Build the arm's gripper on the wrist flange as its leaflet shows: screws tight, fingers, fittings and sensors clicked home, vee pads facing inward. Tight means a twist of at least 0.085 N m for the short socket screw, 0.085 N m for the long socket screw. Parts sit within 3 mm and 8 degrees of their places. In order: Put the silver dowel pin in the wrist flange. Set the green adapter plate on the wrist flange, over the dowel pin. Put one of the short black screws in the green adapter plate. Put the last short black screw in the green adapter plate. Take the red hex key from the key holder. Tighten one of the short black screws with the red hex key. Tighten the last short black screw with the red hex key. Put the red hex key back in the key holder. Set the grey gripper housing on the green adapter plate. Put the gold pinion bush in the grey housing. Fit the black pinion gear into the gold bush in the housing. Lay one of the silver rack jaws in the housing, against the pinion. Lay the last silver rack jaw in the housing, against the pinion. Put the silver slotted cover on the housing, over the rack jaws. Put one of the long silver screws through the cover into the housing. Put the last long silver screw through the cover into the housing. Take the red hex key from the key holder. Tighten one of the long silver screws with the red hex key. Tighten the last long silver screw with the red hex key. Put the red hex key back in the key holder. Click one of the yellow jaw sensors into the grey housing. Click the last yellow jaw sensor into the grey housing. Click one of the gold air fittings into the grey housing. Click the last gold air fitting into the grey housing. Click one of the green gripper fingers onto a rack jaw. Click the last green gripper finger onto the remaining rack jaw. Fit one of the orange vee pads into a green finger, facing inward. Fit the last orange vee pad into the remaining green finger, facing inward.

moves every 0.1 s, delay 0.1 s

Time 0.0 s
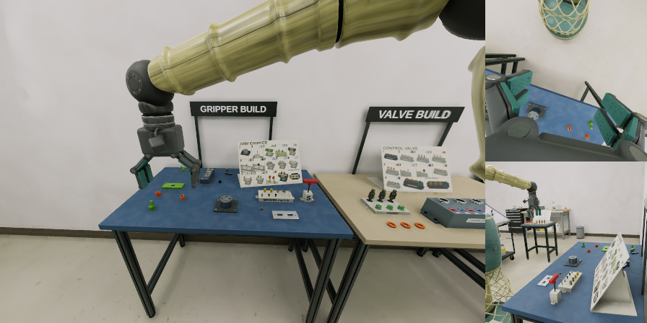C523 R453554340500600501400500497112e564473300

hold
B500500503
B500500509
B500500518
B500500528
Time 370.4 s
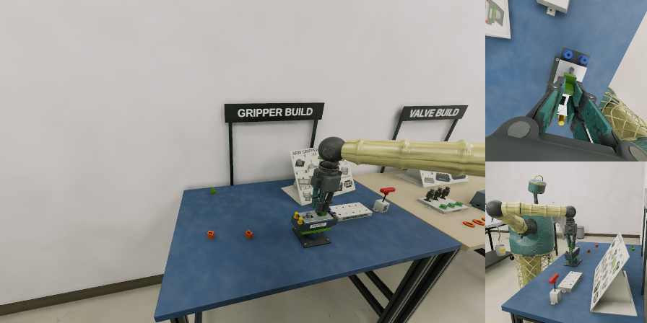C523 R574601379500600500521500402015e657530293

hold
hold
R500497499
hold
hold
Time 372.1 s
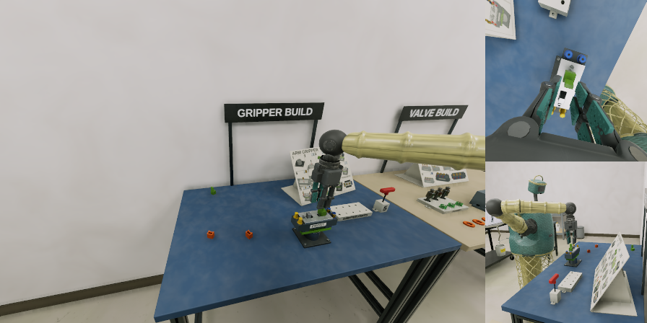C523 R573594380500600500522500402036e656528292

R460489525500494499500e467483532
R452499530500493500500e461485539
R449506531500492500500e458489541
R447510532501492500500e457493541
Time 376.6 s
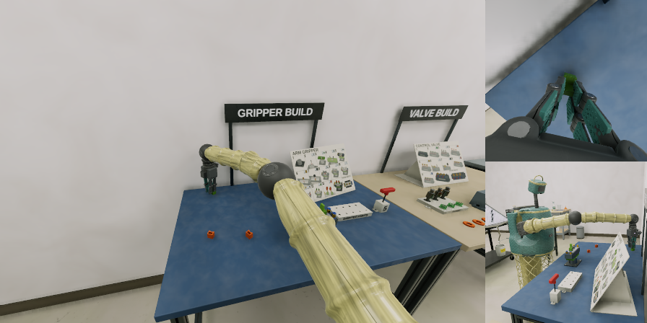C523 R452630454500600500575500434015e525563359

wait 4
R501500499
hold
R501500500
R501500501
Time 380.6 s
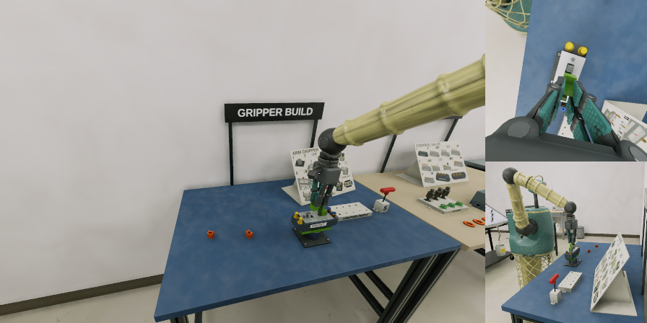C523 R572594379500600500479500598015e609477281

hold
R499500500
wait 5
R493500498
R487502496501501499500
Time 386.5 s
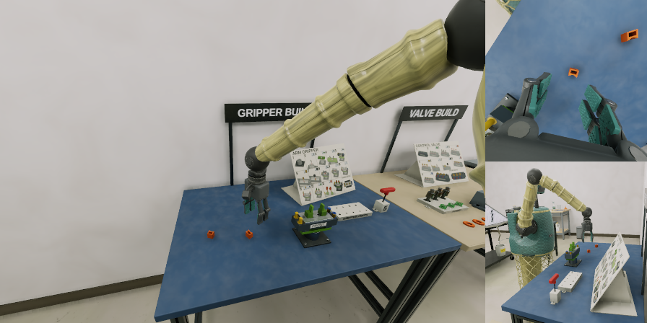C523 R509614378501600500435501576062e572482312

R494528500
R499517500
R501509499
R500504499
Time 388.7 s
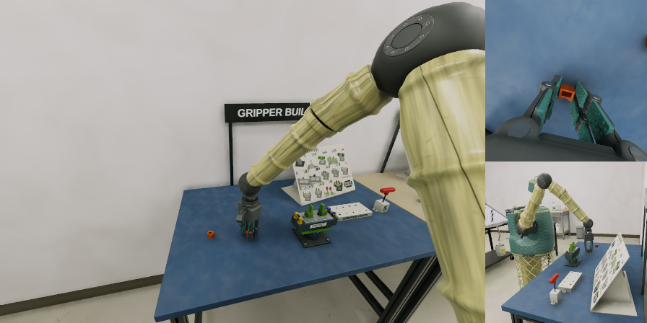C523 R506633377500600500434500575023e565488320

hold
hold
R501487500
R503472500500501500500
R510458499500503500500e521484477
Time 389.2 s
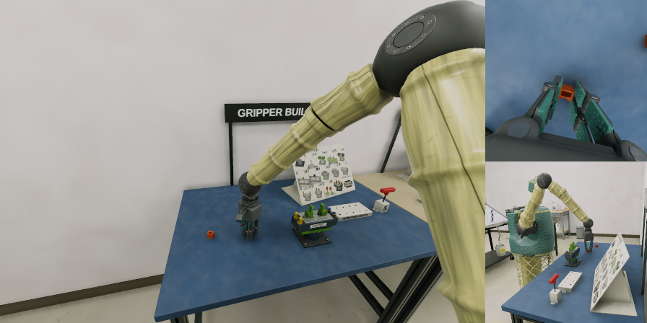C523 R506631377500600500434500575023e566487319

R519451500500504500500e529483471
R530452501499506500500e532483468
R538455501499509500500e533485468
R544461500500511499500e533487468
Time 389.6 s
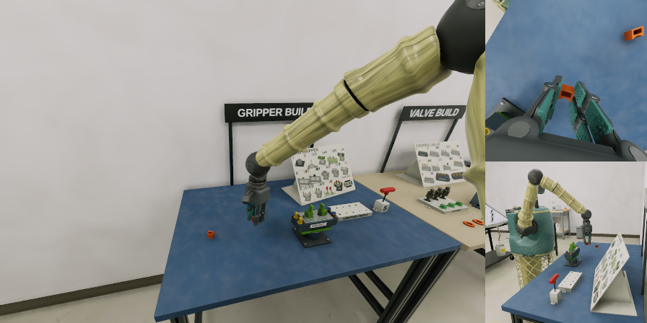C523 R514611377500600500439500579023e577480307

R549467500500512499500
R552473500499512499500
R555475501499513499500e529495471
R556476501500513499500e529497472
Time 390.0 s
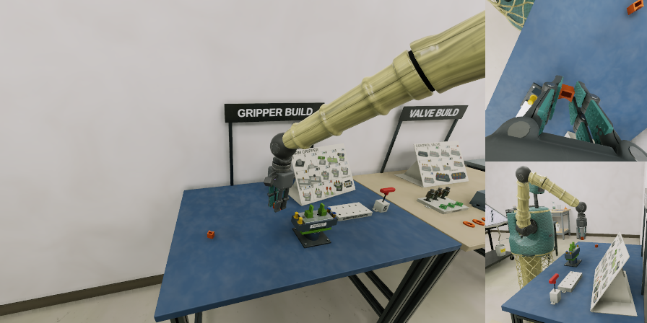C523 R538595377500600500455500590023e595475289

R556479501500513499500e525497473
R553485500499512499500e520499478
R548492501499511499500e517500483
R535502501500509499500e510501492
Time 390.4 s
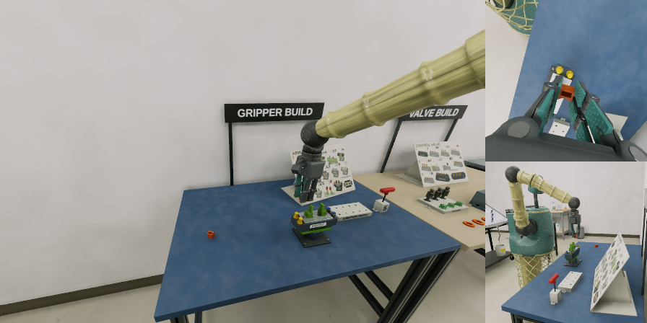C523 R562586378499600500473500596023e606475279

R520512500500505499500e504502500
R508512500e500502504
R502508500e499501504
Re499500502
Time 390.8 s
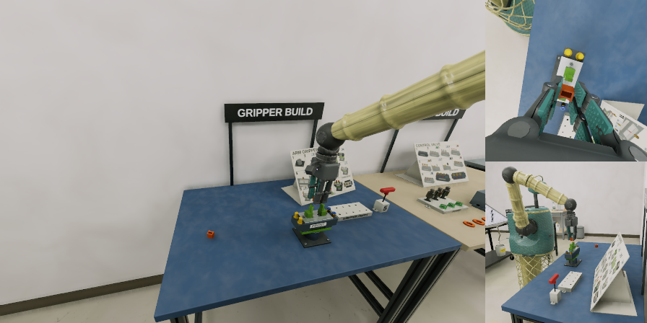C523 R569590378500600500479500598023e608475279

R500501500
hold
R499500501
hold
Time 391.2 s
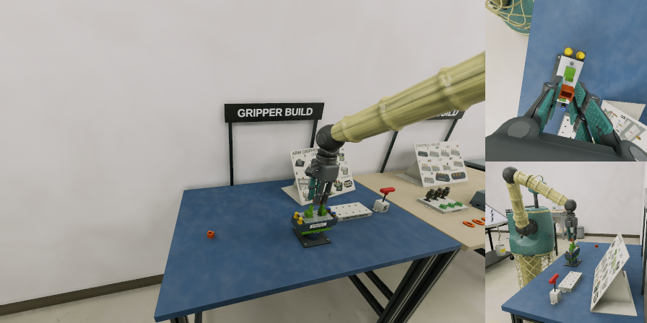C523 R570591378500600500479500598023e607476280

hold
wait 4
R493500498
R488502498
R490503498
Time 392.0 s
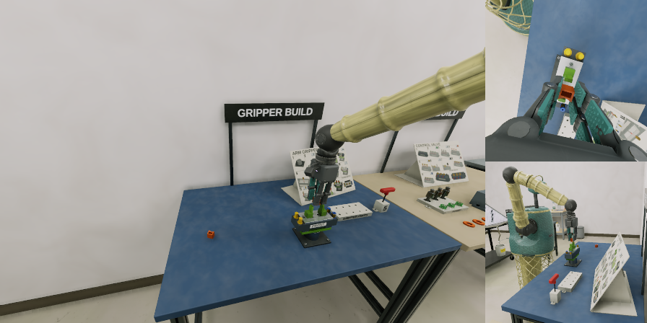C523 R568591377500600500479500598023e605475280

R496504499
R500505499
R500505499
R499504500
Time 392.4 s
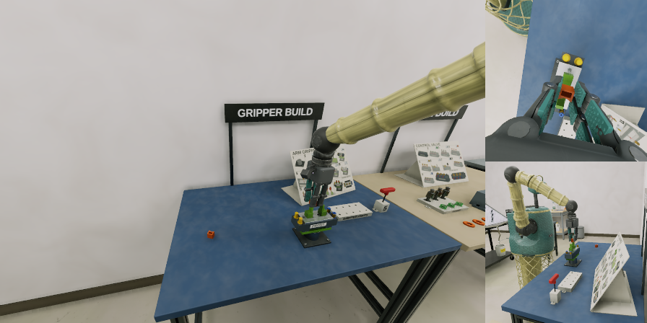C523 R566593377500600500479500598023e605475281

R499505500
Re501502502
hold
hold
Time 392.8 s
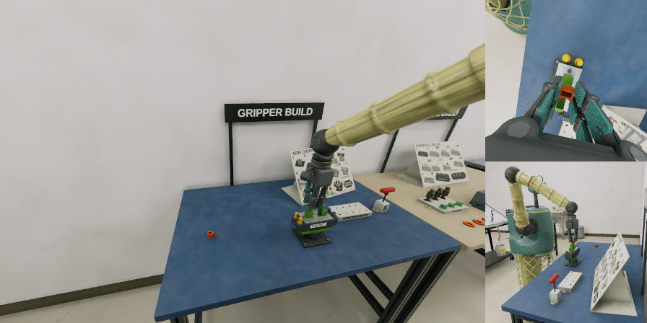C523 R566595377500600500479500598023e605475282

hold
R500500500
hold
R499504500
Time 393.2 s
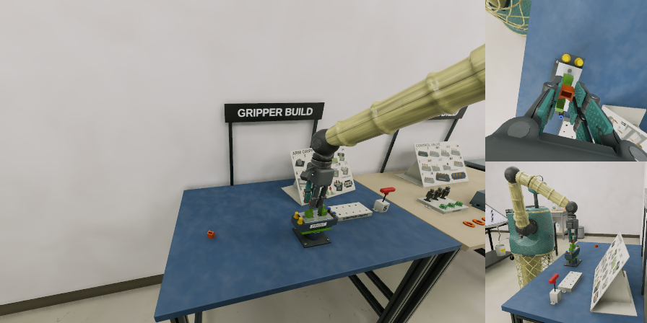C523 R566595377500600500479500598023e605475282

R500513500
R500516500
R500511500e500503506
R500505500e501502503
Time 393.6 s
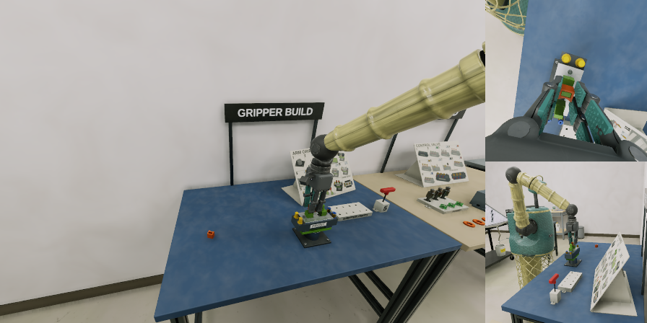C523 R566600377500600500479500598023e604476285

Re500501501
hold
R499502500
hold
R499502500500500500511
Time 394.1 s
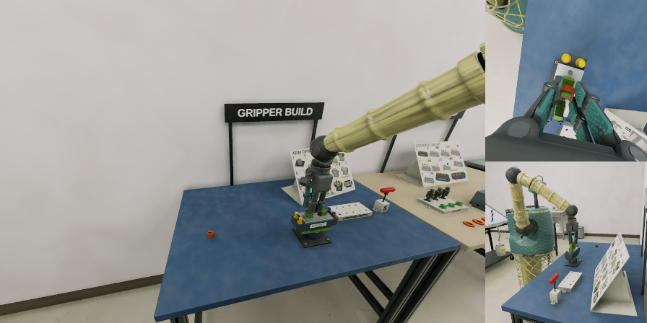C523 R566600377500600500479500598023e604476285

hold
hold
hold
hold
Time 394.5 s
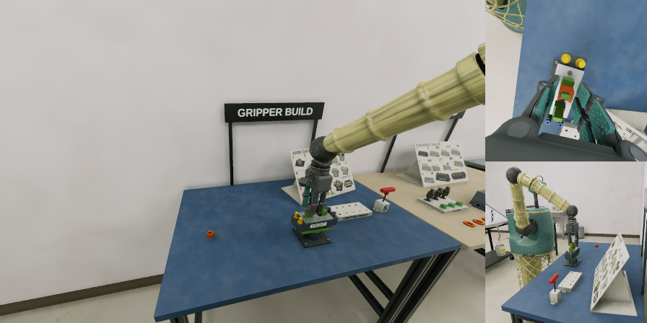C523 R566600377500600500479500598034e604476285

R500499499
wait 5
R499499500
hold
R499500500
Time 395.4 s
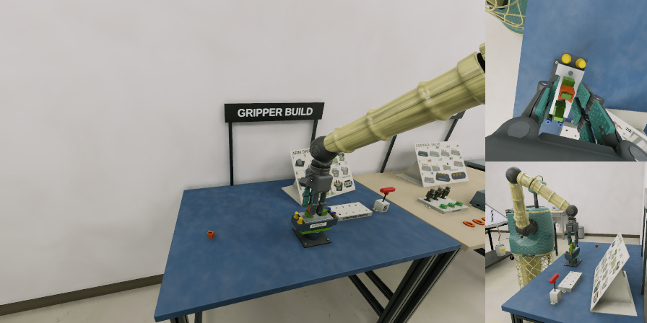C523 R566600377500600500479500598034e604476285

hold
hold
R499487500e502498494
R494475500500499500528e501495490
R477474500500493500500e494495495
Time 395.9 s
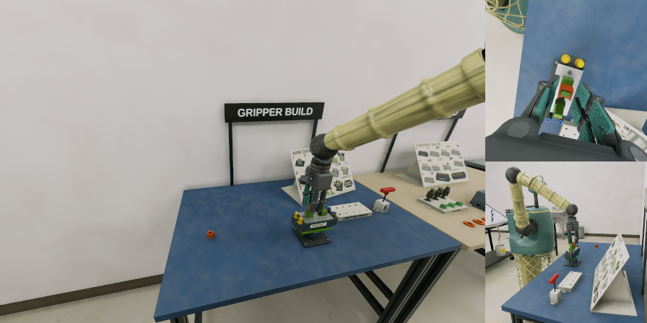C523 R565597377500600500479500598034e604476284

R457481500500487499500e486496505
R446494501500484499500e481499515
R441505501500482500500e478502522
R440512500499481501500e476505527
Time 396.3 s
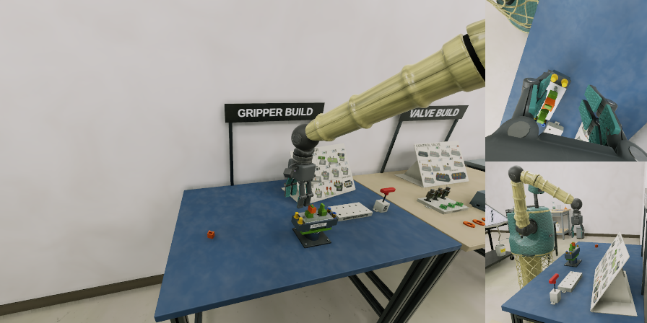C523 R546591377501600500460500592062e599474285

R441515500499482501500e475506529
R440516501500482501500e473507530
R439517501500481501500e471509530
R440517500500481501500e470510529
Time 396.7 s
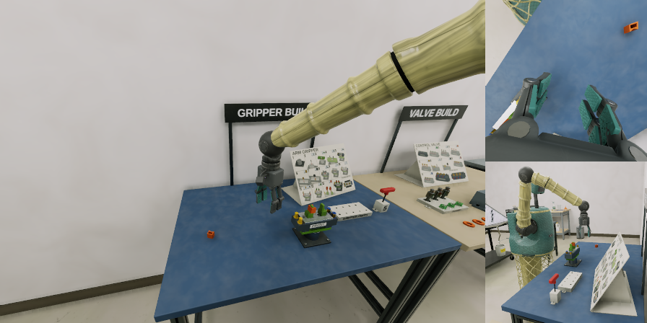C523 R517598378501600500433501574062e583477301

R441517500500482501500e469511528
R441517501501482501500e468513528
R441519500500481501500e466516528
R443521500500482501500e465517528
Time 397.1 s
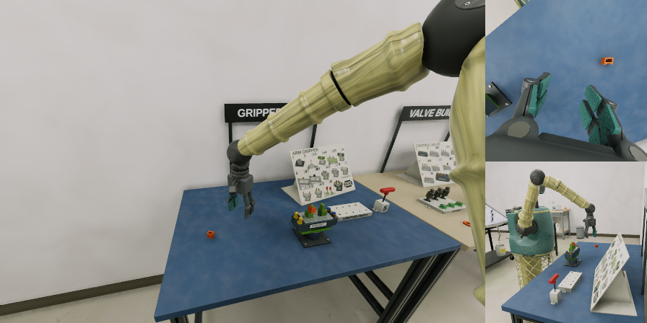C523 R491605378501600500415501553062e568483313

R444524500500483501500e464519528
R450529501500484501500e465521527
R459533500500487501500e469522524
R474532500501492501500e478518518
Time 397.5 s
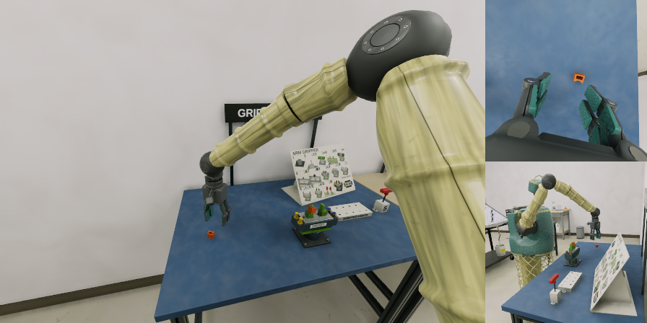C523 R469618377501600499405501531062e552492325

R488526500501497501500
R497516500
R500509500
R500504500
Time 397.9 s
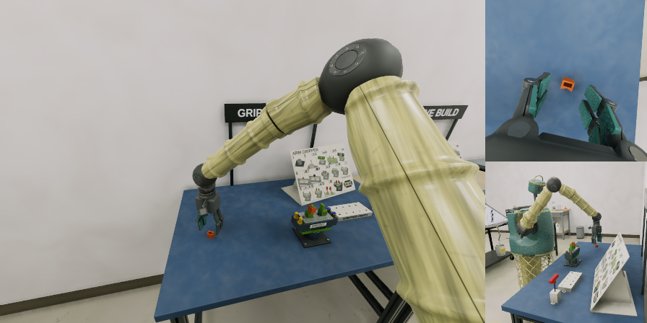C523 R466625378501600500404501528062e548496328

hold
hold
R501500500
hold
hold
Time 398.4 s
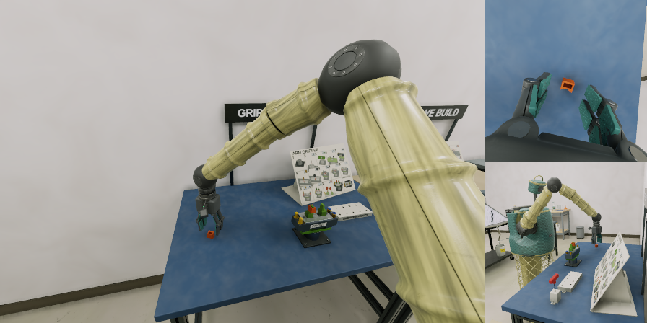C523 R466626378501600500404500529062e548496328

hold
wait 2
R498510498500500500478
R496520497
R497519498
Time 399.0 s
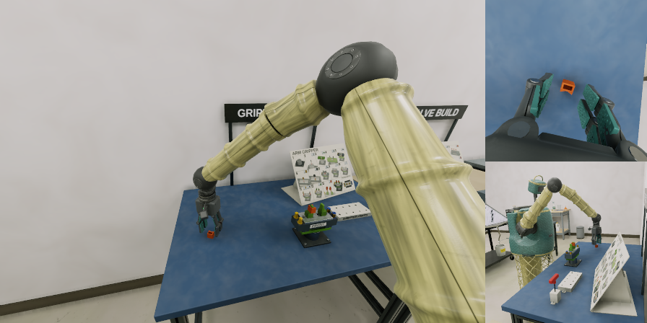C523 R466629377500600500404500529046e547496329

R499511500
R501505500
hold
R499500499
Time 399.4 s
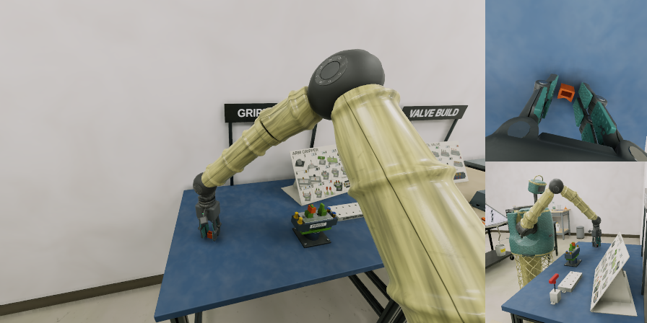C523 R465634377500600500404500529040e544499330

R499499499500500500460
hold
hold
hold
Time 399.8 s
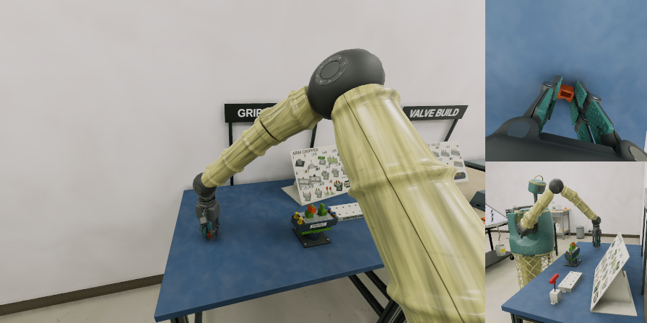C523 R465633377500600500404500529023e544498330

hold
R500500500
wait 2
R504486500500498500500e512497498
R510472500500494500500
R526464500500486500500
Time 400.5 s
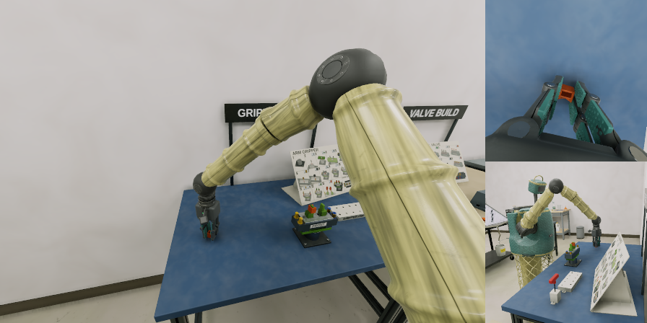C523 R466631377501600500404501527023e547498330

R541462500500477500500e558491491
R551466501499472500500e570498492
R556472501499470500500e571503490
R558474501499468500500e571507487
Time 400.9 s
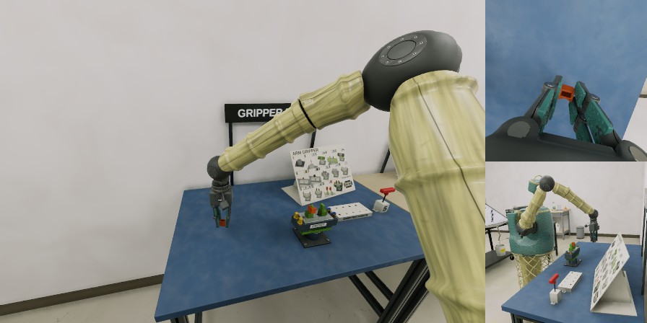C523 R482616377500600501400500497023e570494326

R559476500499467499500e569510485
R559478500500467499500e567514484
R560478500500467499500e566517481
R560478500499467499500e562519478
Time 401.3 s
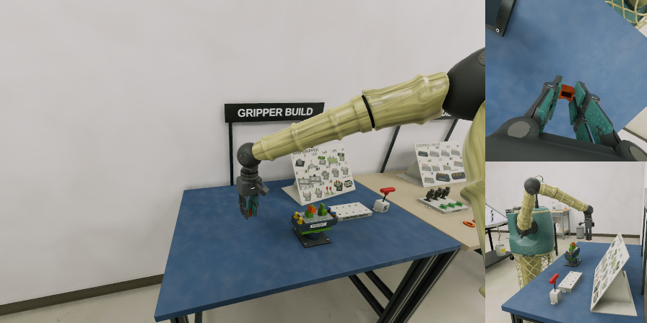C523 R508604377499600501414500449023e601498319

R559478500499467499500e558521476
R559477501500467499500e555522474
R559477501500467499500e552523474
R560479500499466500500e548525473
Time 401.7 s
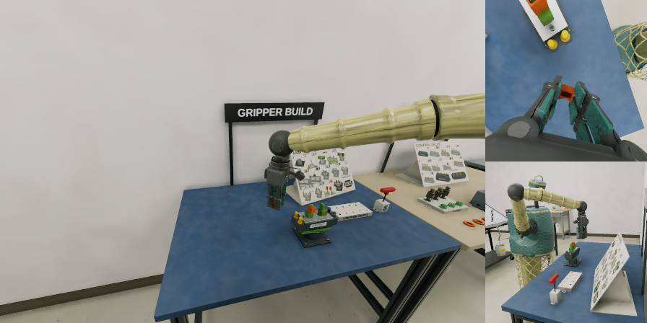C523 R537593378499600501454501411023e634510305

R559481501499466499500e543526474
R558485501500468499500e539527475
R554492501500470499500e534526477
R539504500500477499500e524522485
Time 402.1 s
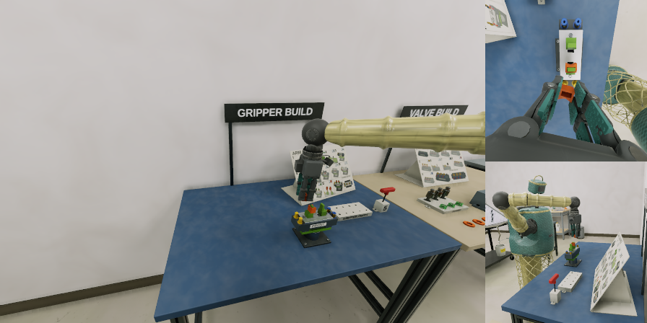C523 R563586378499600501503501400023e652523293

R523513500500486499500
R509513500
R502509500
hold
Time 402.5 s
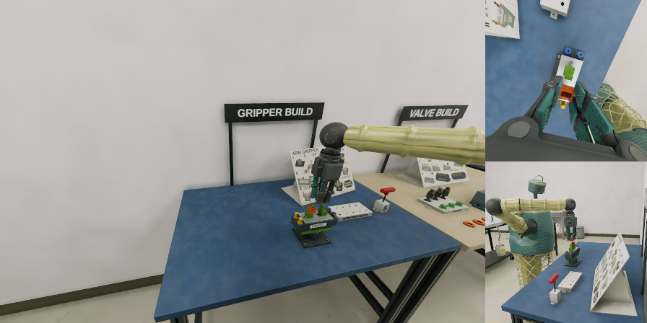C523 R572590378499600500520501402023e656527291

hold
hold
R499500500500499500500
hold
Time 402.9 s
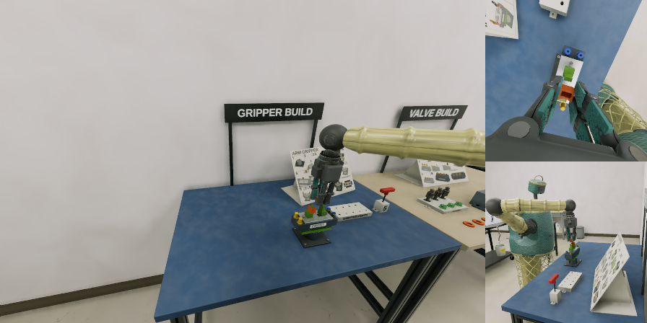C523 R572591378500600500521501402023e656527291

hold
hold
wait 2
R505500501
R511501503
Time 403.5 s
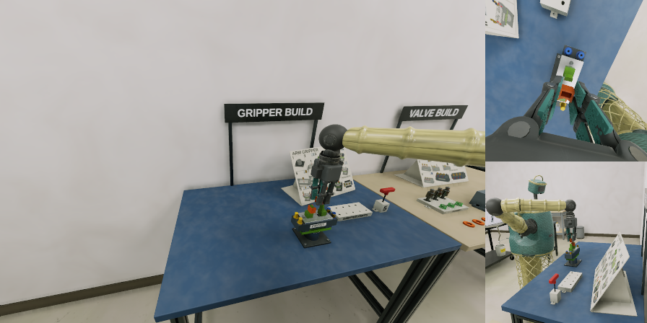C523 R573591378500600500521500402023e656527291

R509503503
R504505501
R501505500500501499500
R500504499
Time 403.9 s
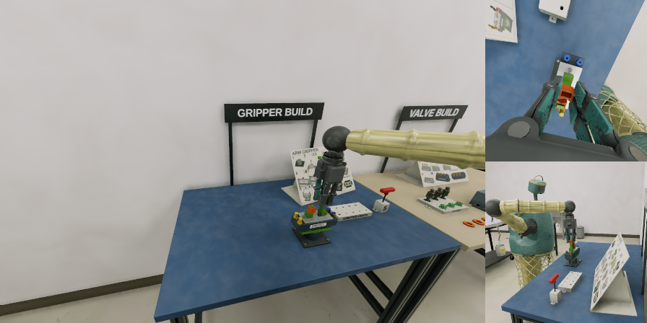C523 R576593379500600500520500402023e657529290

R500504499
R500504500
hold
R499502500
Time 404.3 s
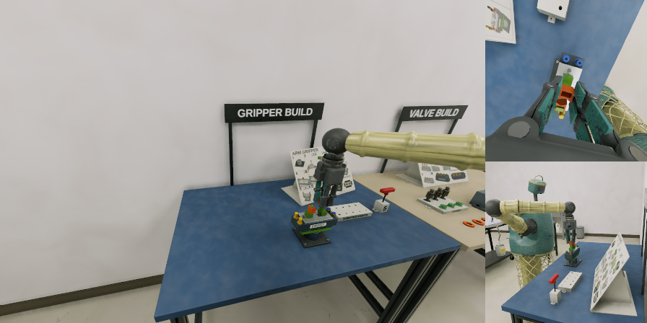C523 R576594379500600500520500402023e657529291

hold
hold
R499508500
R499516500e502508504
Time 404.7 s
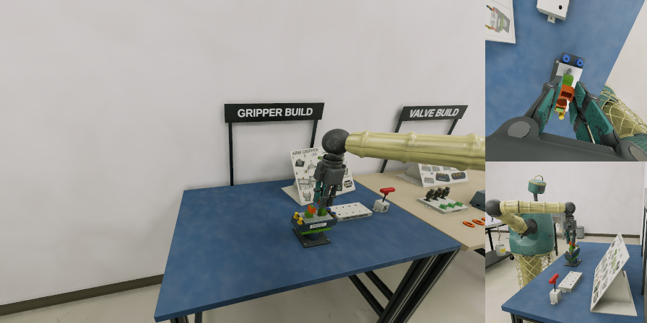C523 R576596379500600500520500402023e657529291

R500514500
R501508501
R501503499
hold
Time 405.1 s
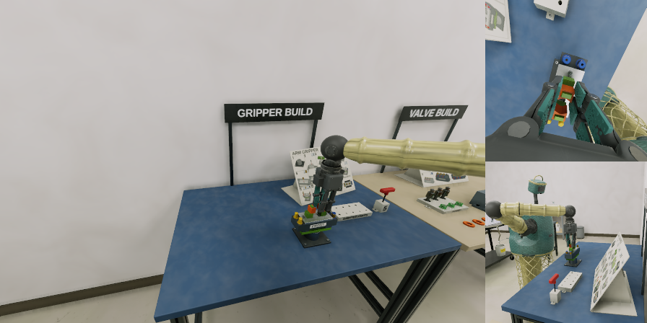C523 R577600379500600501520501402023e658532292

R500501500
hold
R500501500499500500511
hold
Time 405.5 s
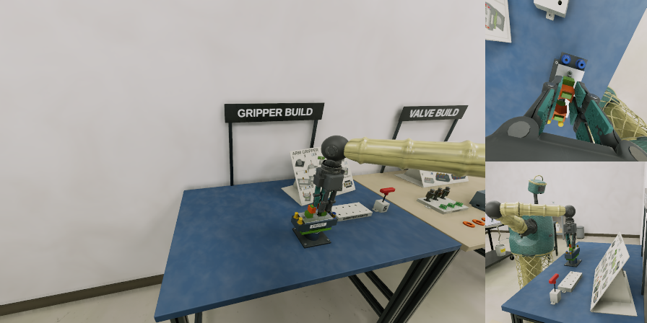C523 R577600379500600500520500402025e658532292

hold
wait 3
R499500500
hold
hold
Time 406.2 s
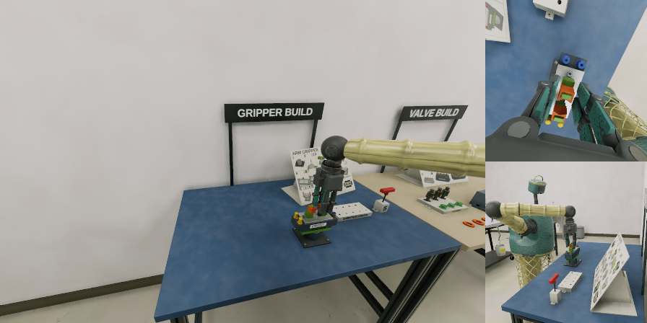C523 R577600379500600500520500402034e658532292

R499486500
R499472500500500500540
R495459499500500500540
R491453498500500500540e492484497
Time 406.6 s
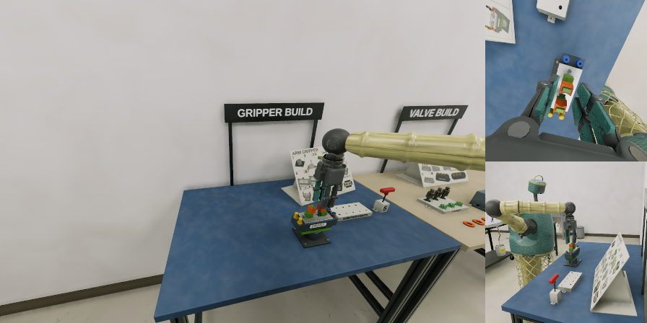C523 R576590379500600500520500402053e656528290

R489458498500500500540e491485499
R490469498500500500536e492488500
R493481499
R496491499
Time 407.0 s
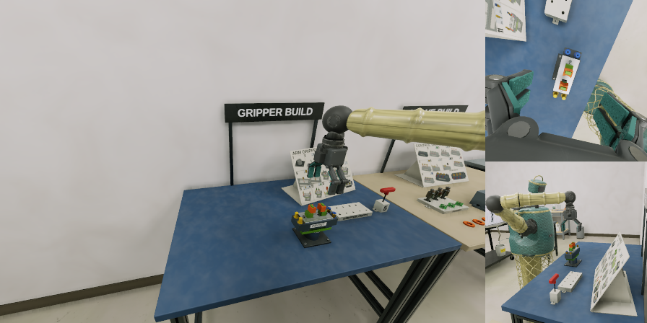C523 R572575378500600500520500402112e654523290

R498497500
R499499500
R499500500
hold
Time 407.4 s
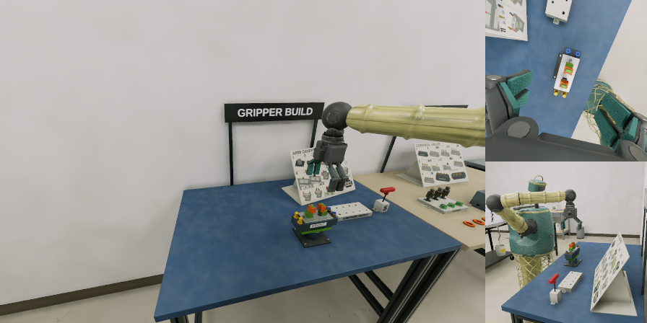C523 R572574378500600500520500402112e653521290

hold
hold
hold
hold
